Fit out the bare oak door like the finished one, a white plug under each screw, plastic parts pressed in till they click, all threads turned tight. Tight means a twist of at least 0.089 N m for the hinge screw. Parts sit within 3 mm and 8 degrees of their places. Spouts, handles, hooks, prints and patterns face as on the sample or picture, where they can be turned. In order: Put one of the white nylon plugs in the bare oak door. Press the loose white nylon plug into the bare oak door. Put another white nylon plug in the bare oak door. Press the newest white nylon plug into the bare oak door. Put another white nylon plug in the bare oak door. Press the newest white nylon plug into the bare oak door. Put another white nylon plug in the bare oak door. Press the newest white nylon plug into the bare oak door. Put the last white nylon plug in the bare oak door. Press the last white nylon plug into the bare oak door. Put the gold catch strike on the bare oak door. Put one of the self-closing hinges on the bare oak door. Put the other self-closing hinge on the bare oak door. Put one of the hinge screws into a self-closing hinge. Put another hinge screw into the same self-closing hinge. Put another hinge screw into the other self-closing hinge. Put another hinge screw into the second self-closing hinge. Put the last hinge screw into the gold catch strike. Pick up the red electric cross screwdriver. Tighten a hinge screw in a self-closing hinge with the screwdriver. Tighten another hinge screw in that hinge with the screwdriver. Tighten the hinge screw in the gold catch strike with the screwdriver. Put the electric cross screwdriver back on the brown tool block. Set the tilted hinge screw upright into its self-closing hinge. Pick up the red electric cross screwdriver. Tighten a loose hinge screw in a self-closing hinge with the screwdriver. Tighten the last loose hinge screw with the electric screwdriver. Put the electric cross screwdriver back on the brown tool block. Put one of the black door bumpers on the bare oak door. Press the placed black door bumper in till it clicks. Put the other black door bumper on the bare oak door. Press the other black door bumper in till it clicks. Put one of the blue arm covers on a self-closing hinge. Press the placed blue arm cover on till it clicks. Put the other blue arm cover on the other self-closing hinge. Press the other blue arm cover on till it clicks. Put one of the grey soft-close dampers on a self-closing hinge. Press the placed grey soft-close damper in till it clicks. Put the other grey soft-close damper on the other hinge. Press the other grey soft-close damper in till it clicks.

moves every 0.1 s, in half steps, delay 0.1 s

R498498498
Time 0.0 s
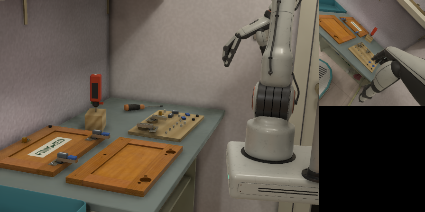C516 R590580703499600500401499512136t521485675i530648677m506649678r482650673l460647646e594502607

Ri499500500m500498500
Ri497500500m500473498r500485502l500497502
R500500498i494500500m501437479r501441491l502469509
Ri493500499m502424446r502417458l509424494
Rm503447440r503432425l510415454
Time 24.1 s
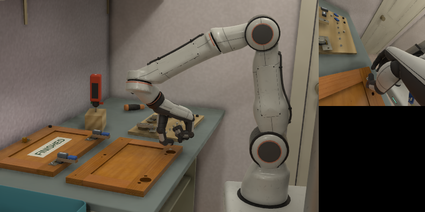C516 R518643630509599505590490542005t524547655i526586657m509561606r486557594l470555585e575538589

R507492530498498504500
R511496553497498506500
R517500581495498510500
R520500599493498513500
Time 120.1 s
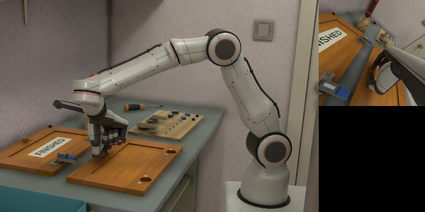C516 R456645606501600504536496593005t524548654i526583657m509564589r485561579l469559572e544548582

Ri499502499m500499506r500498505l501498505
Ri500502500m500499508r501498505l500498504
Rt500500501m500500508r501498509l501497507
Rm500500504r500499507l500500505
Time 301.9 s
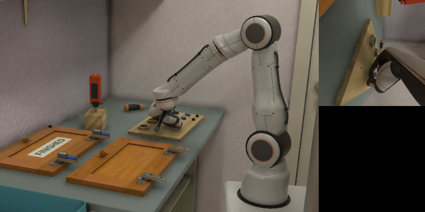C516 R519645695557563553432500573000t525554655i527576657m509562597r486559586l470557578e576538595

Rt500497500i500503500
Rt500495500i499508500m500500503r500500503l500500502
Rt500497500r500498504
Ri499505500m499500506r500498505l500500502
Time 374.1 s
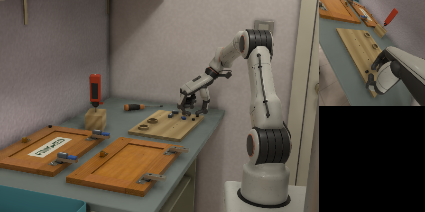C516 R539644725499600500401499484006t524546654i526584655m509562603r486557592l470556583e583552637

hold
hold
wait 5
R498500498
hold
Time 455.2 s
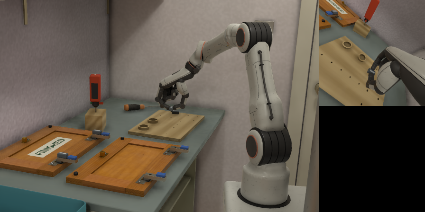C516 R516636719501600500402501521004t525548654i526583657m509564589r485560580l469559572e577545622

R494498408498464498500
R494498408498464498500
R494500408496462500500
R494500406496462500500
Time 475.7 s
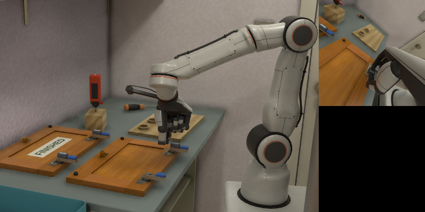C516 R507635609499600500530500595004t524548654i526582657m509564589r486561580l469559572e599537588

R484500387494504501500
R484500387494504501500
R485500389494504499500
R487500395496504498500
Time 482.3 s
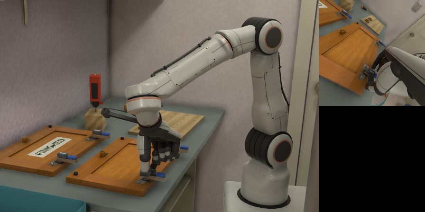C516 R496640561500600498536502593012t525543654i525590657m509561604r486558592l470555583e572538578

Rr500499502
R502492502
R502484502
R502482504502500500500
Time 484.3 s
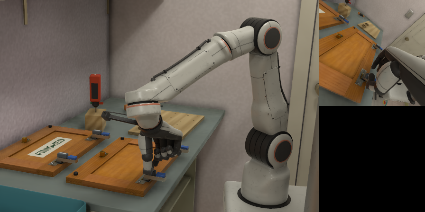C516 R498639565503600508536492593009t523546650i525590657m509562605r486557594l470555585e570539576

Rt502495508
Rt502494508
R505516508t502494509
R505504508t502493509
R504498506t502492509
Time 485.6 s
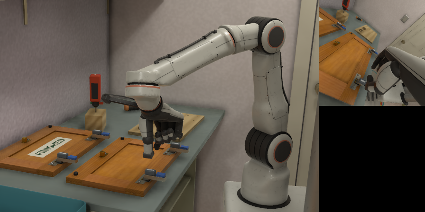C516 R499624566504600509536490593014t525541657i525590657m509562605r486557594l470555585e575538579

R500462500t500501499
R500482502
hold
hold
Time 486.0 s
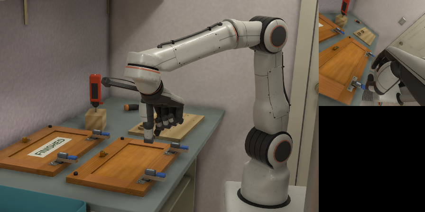C516 R499615566504600509536490593011t525543655i525590657m509562605r486557594l470555585e576538580

R500498502
hold
hold
hold
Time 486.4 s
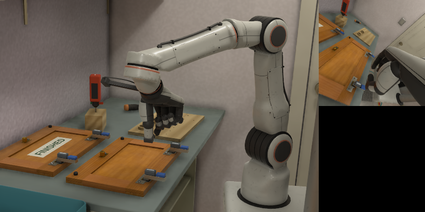C516 R499615566504599509536490593011t525543655i525590657m509562605r486557594l470555585e576538579

hold
hold
hold
hold
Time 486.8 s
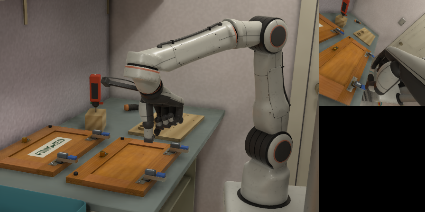C516 R499615566504599509536490593011t525543655i525590657m509562605r486557594l470555585e576538579

hold
hold
hold
hold
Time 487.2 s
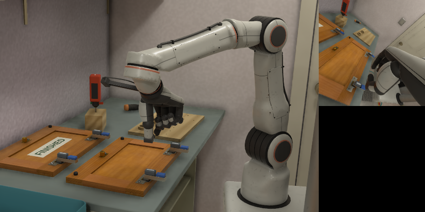C516 R499615566504599509536490593011t525543655i525590657m509562605r486557594l470555585e576538579

done
